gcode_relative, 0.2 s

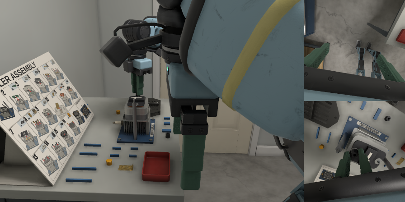R 511 -287 145, 1 0 -100, -59 80 -1, 20. L 411 287 282, 0 0 -100, 0 -100 0, 110. Base. Camera 452 575 471, 1 -92 -39, -100 -1 0

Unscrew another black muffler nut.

T1 G91 G1 X0.0 Y-0.1 Z0.0 A0.5 B0.1 C-23.5 S20.0
